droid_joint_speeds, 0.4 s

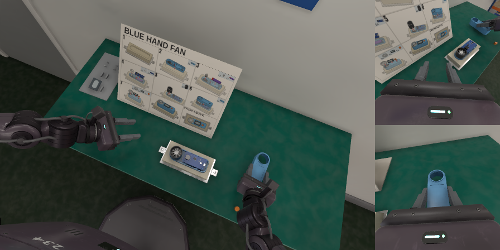R joints 41 75 -104 116 37 -42 -107, 459 -316 46, 81 -10 -57, -11 -99 0, 49. L joints 63 82 -107 133 -1 -16 -118, 404 133 131, 55 -57 -61, -72 -69 0, 43. Torso joints 731. Base. Camera 227 -87 776, 38 9 -92, 38 -92 6

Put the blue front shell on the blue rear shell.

[0.12, 0.29, 0.10, 0.31, -0.37, 0.20, -0.05, 0.61, 0.00, 0.00, 0.00, 0.00, 0.00, 0.00, 0.00, 0.60, 0.000, 0.000, 0.000, 0.000]
